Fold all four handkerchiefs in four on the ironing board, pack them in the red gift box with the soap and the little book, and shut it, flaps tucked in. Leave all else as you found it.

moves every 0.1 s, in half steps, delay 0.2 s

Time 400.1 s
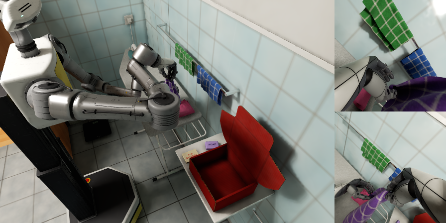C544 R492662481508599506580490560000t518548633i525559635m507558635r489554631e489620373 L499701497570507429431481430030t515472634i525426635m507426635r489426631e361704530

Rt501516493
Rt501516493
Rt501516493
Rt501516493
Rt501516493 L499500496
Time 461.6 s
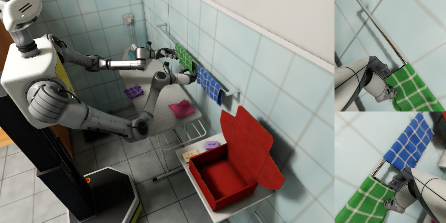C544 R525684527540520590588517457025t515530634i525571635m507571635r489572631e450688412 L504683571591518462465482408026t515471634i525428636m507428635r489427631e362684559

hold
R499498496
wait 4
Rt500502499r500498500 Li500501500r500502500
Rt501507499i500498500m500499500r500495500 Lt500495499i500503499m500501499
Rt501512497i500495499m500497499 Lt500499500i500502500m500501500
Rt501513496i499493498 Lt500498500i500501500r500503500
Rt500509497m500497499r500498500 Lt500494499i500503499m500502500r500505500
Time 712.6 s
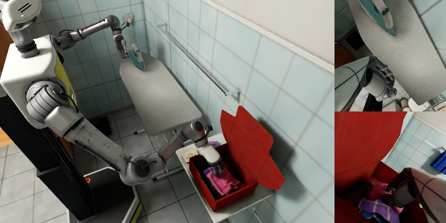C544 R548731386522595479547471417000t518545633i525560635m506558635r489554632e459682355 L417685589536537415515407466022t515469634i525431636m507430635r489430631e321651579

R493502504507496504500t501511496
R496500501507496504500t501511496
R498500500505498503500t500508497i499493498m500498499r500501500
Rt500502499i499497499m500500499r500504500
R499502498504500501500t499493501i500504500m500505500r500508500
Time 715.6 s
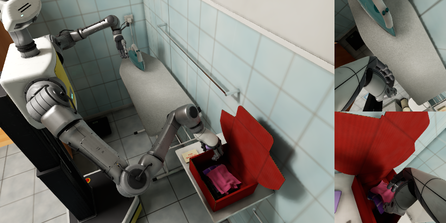C544 R538707398504600498585495447041t514522634i525580635m507580635r489580632e459671339 L417685589536537415515407466022t515469634i525431636m507430635r489430631e321651579

R487494511500490502500t499496500i500503500m500503500r500503500
R490496506500494502500t499494500i500506500m500506500r500506500
Rt499493500i500508500m500507500r500507500
R499500498502498500500m500505500
hold
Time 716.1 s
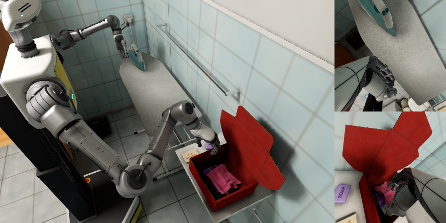C544 R535705402503600498589496455054t513516634i525586635m507586635r489587632e460670338 L417685589536537415515407466022t515469634i525431636m507430635r489430631e321651579

hold
R495502503500504498500
R493504511500508498500t500499500m500501500r500501500
R491506521502512499500
R491508531505518497500
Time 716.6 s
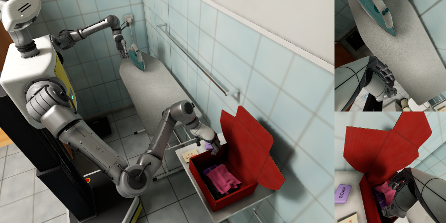C544 R534705404504600498588496452059t512513634i525589635m507589635r489589632e460671340 L417685589536538415515407466022t515469634i525431636m507430635r489430631e321651579

R490512545505524495500t500499499i500501500m500501500r500501500e521522577
R490518551505530495500t500498499i500502500m500502500r500502500e522524589
R492524553506534493500t500498500e519528597
R496526552506534493500
R500528545506534493500t500499500i500501500m500501500r500501500
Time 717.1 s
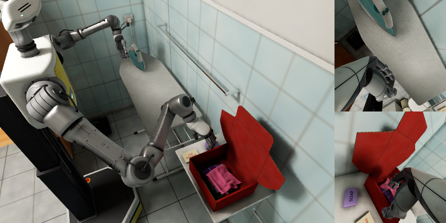C544 R533709415508600502574495433063t512511634i525590635m507591635r489591632e462678355 L417685589536538415515407466022t515469634i525431636m507430635r489430631e321651579

R505530540508534494500t500499500i500501500m500501500r500501500
R509534533508534494500t500498500i500502500m500502500r500502500
R514534526506534493500m500501500
R524536522506534493500
R530542521506534491500
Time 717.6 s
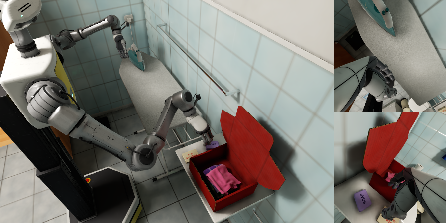C544 R535717426515599504550496413067t512509634i525592635m507592635r489593632e462683374 L417685589536538415515407466022t515469634i525431636m507430635r489430631e321651579

R536548521506534491500
R541554520506534491500
R539554517506534491500
R534552514504532491500
R523548507504524493500
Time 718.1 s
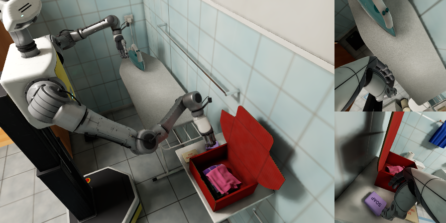C544 R547731433523597503517499401067t512509634i525593635m507592635r489593632e463682394 L417685589536538415515407466022t515469634i525431636m507430635r489430631e321651579

R514544501503516497500
R505540495502510499500
R502534492
R497528493500502498500
R495524495
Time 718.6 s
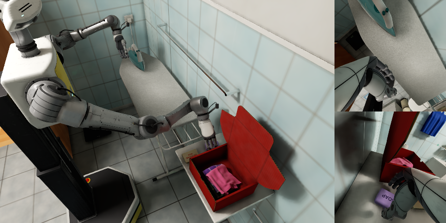C544 R551741434525597501505500400067t512509634i525593635m507592635r489593632e464677407 L417685589536538415515407466022t515469634i525431636m507430635r489430631e321651579

R491518496
R491510494
R491506494
hold
hold
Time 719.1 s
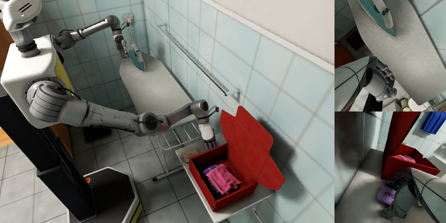C544 R551746434526597501505500400067t512509634i525593635m507592635r489593631e463676410 L417685589536538415515407466022t515469634i525431636m507430635r489430631e321651579

R491502496
hold
hold
Rt501504500i500496500m500497500r500496500
Rt500504500i500497500m500499500
Rt501511500i500494500m500497500
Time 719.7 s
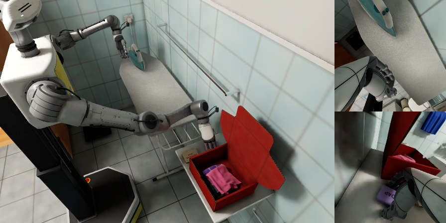C544 R551746434526597501505499400066t512510634i525592635m507592635r489593631e463676411 L417685589536537415515407466022t515469634i525431636m507430635r489430631e321651579

R491500496t501517498i500490499m500495499
Rt501514498m500494499r500494500
Rt501515497i499490499m500492499r499489500
Rt499496501i500501501m500500501r499498500
Rt499500501i500498501r499499500
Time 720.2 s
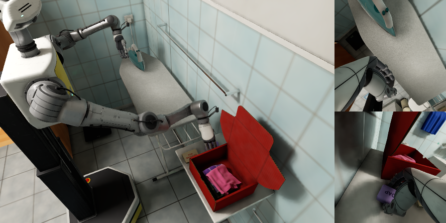C544 R551746434526597501505499400046t514523633i525585635m507585634r489588631e463676410 L417685589536537415515407466022t515469634i525431636m507430635r489430631e321651579

Rt500509499i500494500m500498500r500499500
Rt501518497i499489499m500495499r500494500
Rt501518496i499489498
Rt501519496i499487498m500493499r500494500
Rt501519496i499487498r500497500
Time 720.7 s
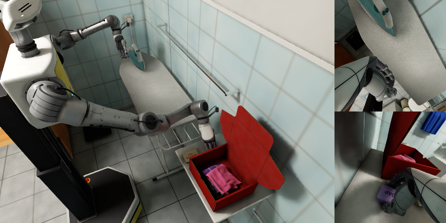C544 R551746434526597501505499400045t514523634i525584636m507585635r489585631e463676410 L417685589536538415515407466022t515469634i525431636m507430635r489430631e321651579

Rt501519496
Rt501519496
Rt501519496
Rt501519496
Rt501520496
Rt501520496
Rt501520496
Rt501519496
Rt501519495
Rt501519495
Rt501519496
Rt501519496
Rt501519496
R493498496t501519496
R492496498t501519496
R490490498t501519496
R488482497t501519496
R489474495502498500500t501520496e506486508
R487466495t501520496e508488500
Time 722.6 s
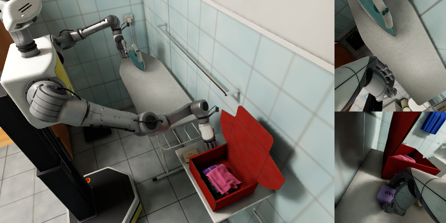C544 R551745434526597501505500400045t514523634i525583636m507584635r489584631e463677409 L417685589536537415515407466022t515469634i525431636m507430635r489430631e321651579

R485456492502494500500t501520496
R480446487500488500500t501520496
R470436481500484500500t501520496
R462428477500484500500t501520495
R461430474500484502500t501520495
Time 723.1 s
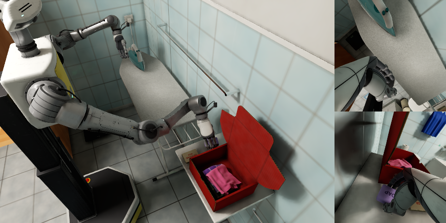C544 R547733433526596503511500401045t514523634i525583636m507584635r489584631e463682395 L417685589536537415515407466022t515469634i525431636m507430635r489430631e321651579

R466438471500484502500t501520495
R478452462500484502500t501519496e507494463
R493462451500484500500t501519496e510488457
R506468432500486500500t501519496e509486451
R516472415500486502500t501519496e509484445
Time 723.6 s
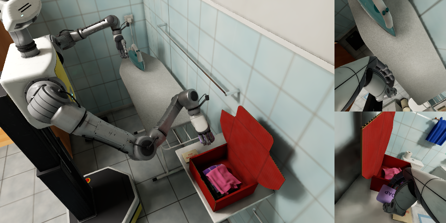C544 R540717426526596507526500403045t514523634i525583636m507584635r489584631e461684378 L417685589536537415515407466022t515469634i525431636m507430635r489430631e321650579

R520482412500488502500t501519496e506484446
R524492415500488500500t501519496e505482452
R525500418500492500500t501519496e502484457
R528506416500494500500t501519496e503484462
R528512414500496500500t500519496e502484466
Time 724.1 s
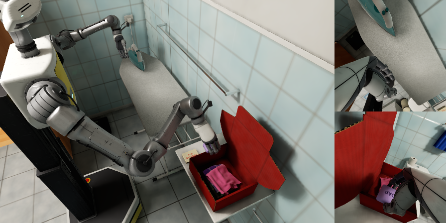C544 R546712403524597510537500407045t514523634i525583636m507584635r489584631e460681358 L417685589536537415515407466022t515469634i525431636m507430635r489430631e321650579

R530514415502496500500t500519496e501484469
R527518418500496498500t500519495e500486475
R525520428500496498500t500520495e502488482
R520524441500496500500t500520496e504492493
R515528454t500519496e503496503
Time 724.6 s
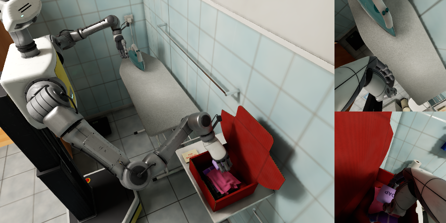C544 R554716382524597511541501409045t514523634i525583636m507584635r489584631e458677346 L417685589536538415515407466022t515469634i525431636m507430635r489430631e321651579

R510540465500498498500t500519496e504502511
R508552473t500520496
R504554482t500520496
R500548490t500520495
R499538496t500520495
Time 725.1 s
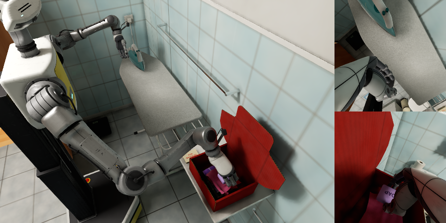C544 R557725374523597512543501410045t514522634i525583636m507584635r489584631e456678344 L417685589536537415515407466022t515469634i525431636m507430635r489430631e321651579

R499530498t500520495
R497522497t500519496r500497499
R497518497t500519496
R499512498t500519495
R499508498t500520495
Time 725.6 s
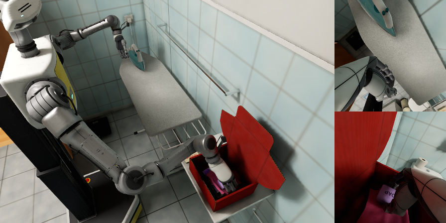C544 R557734374524596512543501410045t514522634i525583636m507584635r489584631e455681346 L417685589536538415515407466022t515469634i525431636m507430635r489430631e321651579

Rt500520495r500498500
Rt500520496
Rt500520496
Rt500519496
Rt500520495
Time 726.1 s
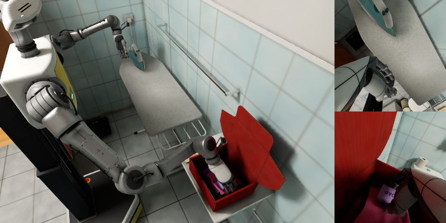C544 R558735374524596512543500410045t514522634i525583636m507584635r489584631e455681346 L417685589536538415515407466022t515469634i525431636m507430635r489430631e321651579

Rt500520495
Rt500520495
Rt500519496
Rt500519496
Rt500519496
Rt500520496
R497502497t500520496
R497504497t500520495
R497508497t500520495
R497510497t500518496i499489498m500495499
R496510499500502500500t499516496i499490498m500496499
R496510499t499512498i500493499m500497499r500498500
R496506499500500502500t500504500i500498500m500499500r500499500
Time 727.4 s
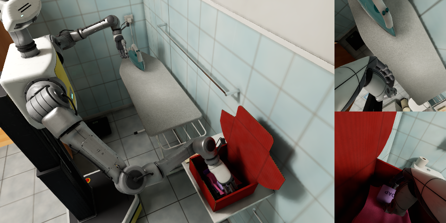C544 R557737374524596512543500410045t514522634i525583635m507584635r489584631e455682347 L417685589536538415515407466022t515469634i525431636m507430635r489430631e321651579

R497504497t500499500i500501500m500501500r500501500
R499502498500500500500i500501500r500502500
Rr500501500
Rr500501500
Rt500499500i500502500m500502500r500502500
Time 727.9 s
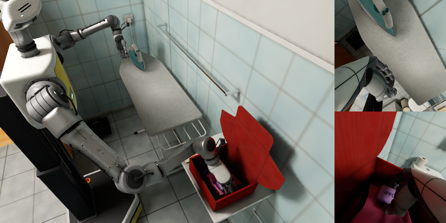C544 R557738374523597511542500409049t514520634i525585635m507585635r489585631e455682347 L417685589536538415515407466022t515469634i525431636m507430635r489430631e321651579

Rt499496500i500505500m500504500r500504500
Ri500504500r500502500
Rt500498500m500501500r500499500
Rt500498500m500501500r500499500
Rt500497500i500499500
